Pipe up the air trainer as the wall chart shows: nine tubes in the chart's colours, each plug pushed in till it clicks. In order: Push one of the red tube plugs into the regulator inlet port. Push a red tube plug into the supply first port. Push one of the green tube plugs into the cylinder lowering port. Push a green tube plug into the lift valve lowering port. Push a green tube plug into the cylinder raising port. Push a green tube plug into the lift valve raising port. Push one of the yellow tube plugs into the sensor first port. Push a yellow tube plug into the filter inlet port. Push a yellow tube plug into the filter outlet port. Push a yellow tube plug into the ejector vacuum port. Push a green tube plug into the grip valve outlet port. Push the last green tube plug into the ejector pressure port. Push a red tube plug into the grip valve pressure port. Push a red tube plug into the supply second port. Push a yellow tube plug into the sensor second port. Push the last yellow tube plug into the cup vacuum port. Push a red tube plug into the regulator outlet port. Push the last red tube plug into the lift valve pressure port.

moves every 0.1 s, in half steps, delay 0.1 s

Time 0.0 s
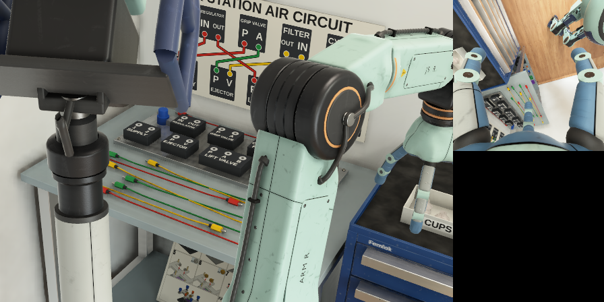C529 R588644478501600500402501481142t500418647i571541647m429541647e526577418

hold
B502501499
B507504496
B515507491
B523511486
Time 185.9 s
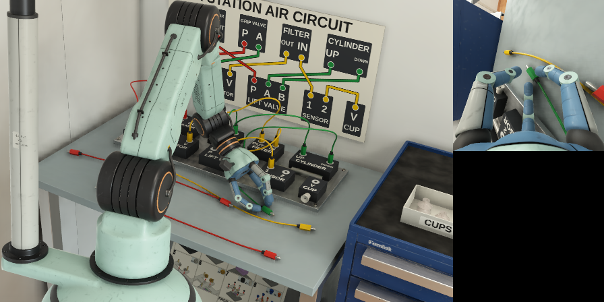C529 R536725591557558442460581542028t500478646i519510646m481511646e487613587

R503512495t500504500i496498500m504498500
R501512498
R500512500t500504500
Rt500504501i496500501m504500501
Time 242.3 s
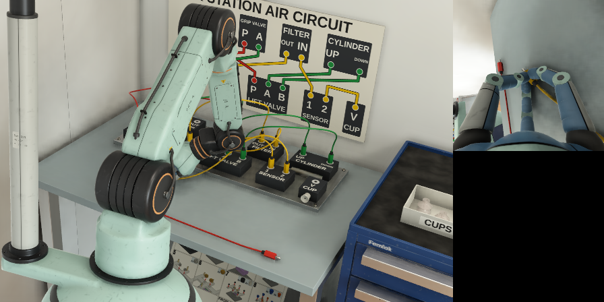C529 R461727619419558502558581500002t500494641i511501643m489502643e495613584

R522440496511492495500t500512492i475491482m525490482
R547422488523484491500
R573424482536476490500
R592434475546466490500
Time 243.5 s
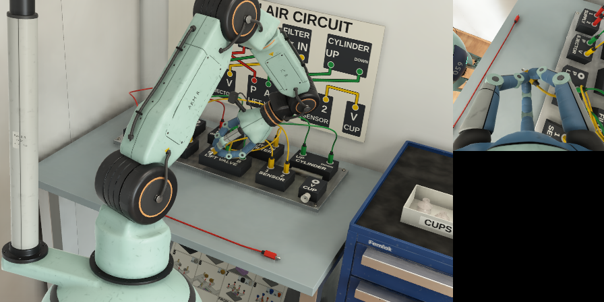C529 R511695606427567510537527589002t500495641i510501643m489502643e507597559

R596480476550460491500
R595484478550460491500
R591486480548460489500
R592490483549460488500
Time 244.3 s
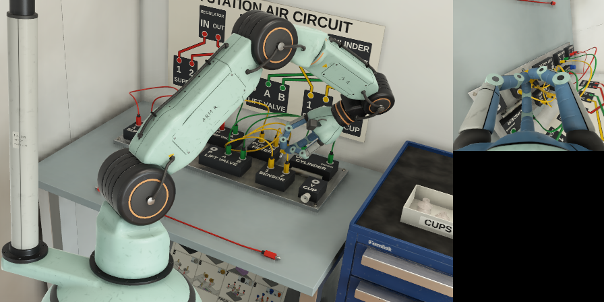C529 R550690599429569516480459589002t500495641i510501643m489502643e525608555

R583518499547458484500
R579526505546458485500
R573538513546458483500
R561550524541462482500
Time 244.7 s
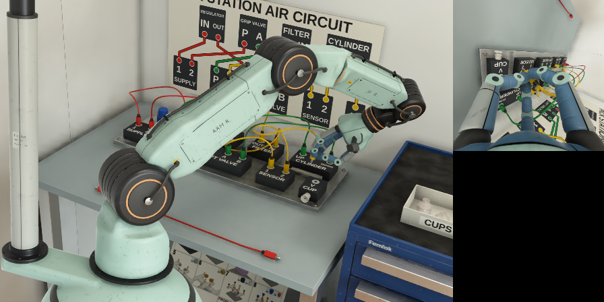C529 R570694599432571518447434553002t500495641i511501643m489502643e539626555

R525558539527476489500
R492562548513490495500
R479548541
R484530528
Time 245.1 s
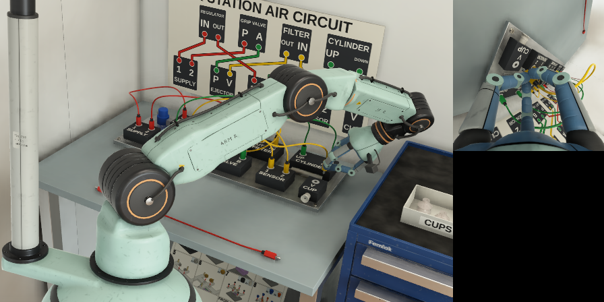C529 R574706607433572520435431532002t500495641i511501643m489502643e541636559

R491516513
R495510507
hold
R499502502
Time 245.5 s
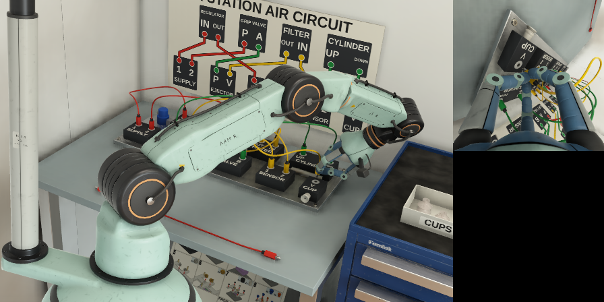C529 R572710610434572520435431533002t500495641i511501643m489502643e541637560

R499500502
hold
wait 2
R499508502
R497514501501498498500
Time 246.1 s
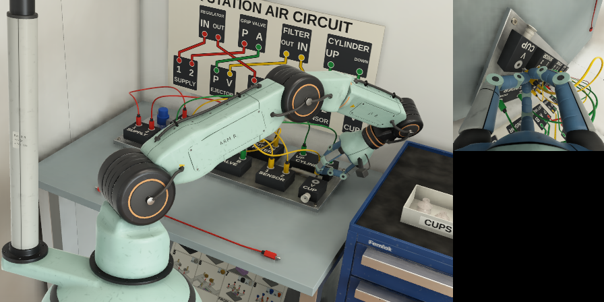C529 R572710610434572520435431533002t500495641i511501643m489502643e541637560

R497514501
R500512500
R500512500
R500512500
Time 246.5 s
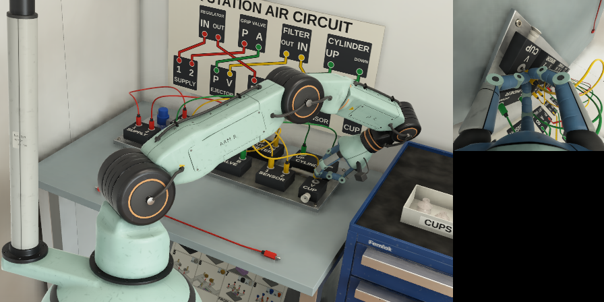C529 R572713610434572520434431532002t500495641i511501643m489502643e541638561

hold
hold
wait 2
R499508502
hold
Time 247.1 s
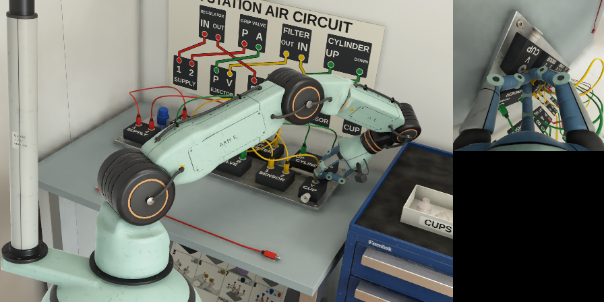C529 R572713610434572520435431532001t500496640i511502644m489503643e541638561

R500504500
hold
R497502501
R498500503
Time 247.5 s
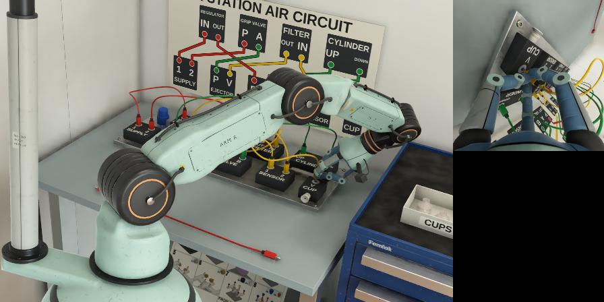C529 R572713610434572520435431532001t500496640i511502644m489503644e541638561

R501500503
R502500501
R504498498
hold
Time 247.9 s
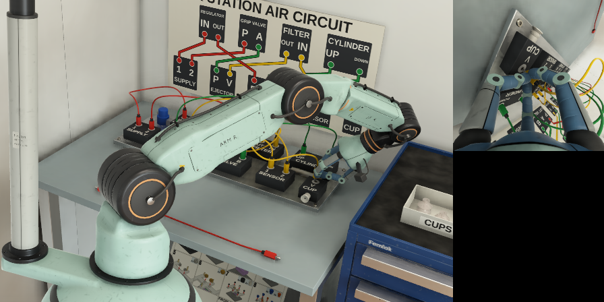C529 R572713610434572520434432532001t500496640i511502644m489503644e541638561

R501502498
R500506500
R500506500
R500506500
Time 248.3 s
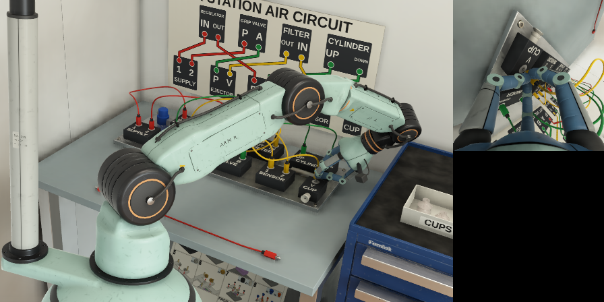C529 R572714610434572520434432532001t500496640i511502644m489503644e541639561

R500506500
hold
R500506500
R500506500498500499500
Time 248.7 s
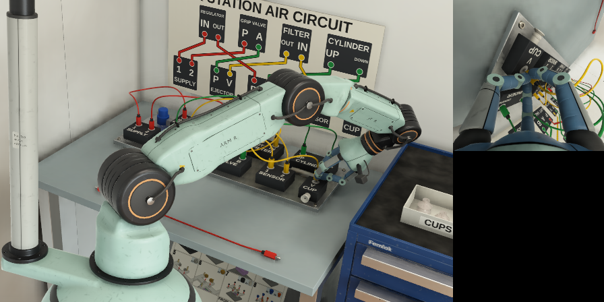C529 R572714610434572520434431532001t500496640i511502644m489503644e541639561

R500508500
R500508500499500497500
R500508500
R500508500
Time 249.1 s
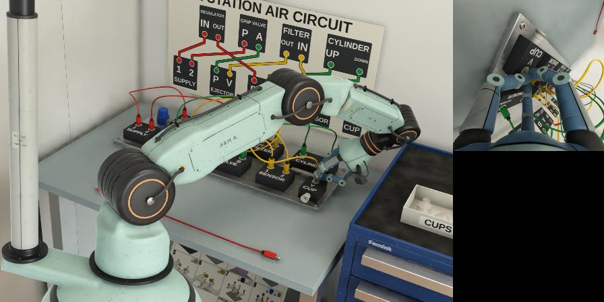C529 R572715610435573520434432532001t500497640i511502644m489503644e541638561

R502510501498500499500
Rt500509494
R500510500
hold
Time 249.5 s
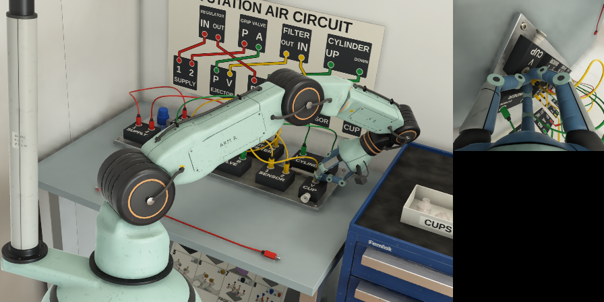C529 R572715610435573519433433532001t500497640i511502644m489504644e541639561

R500512500
hold
R500512500
hold
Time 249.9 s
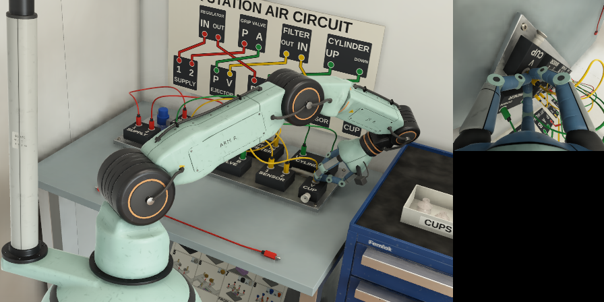C529 R572716610435573519433433532001t500497639i511503644m489504644e541639561

hold
R502510501
R500510500499500502500
R500510500
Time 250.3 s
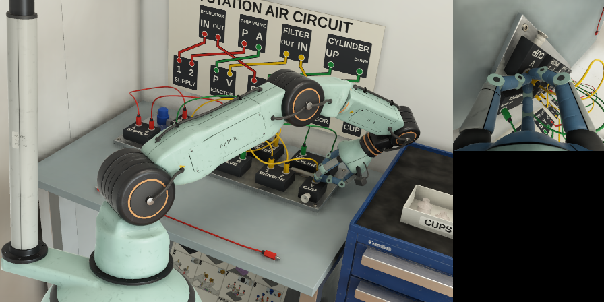C529 R572716610434573519434432532001t500497639i511503644m490504644e541640561

R500512500i475489481
hold
R500512500
hold
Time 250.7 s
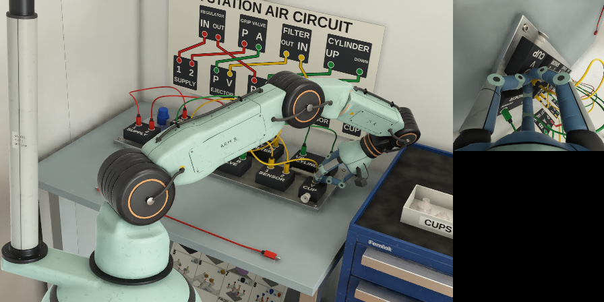C529 R572717610434573519434432532001t500497639i511503644m490504644e542640561

R499512502
hold
R502500501500500500500
hold
hold
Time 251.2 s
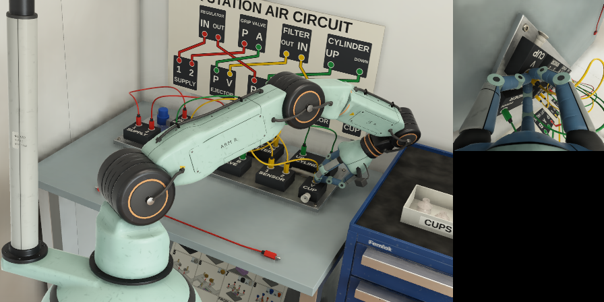C529 R572717610434573519434432532001t500497640i511502644m490504644e542641561

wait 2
Rt500508495i476490482m523489483
R500500500t500499500i486496491m513495491
R500496500t500487505i500504500m499503500
R502492501t500481507i508508503m492507503
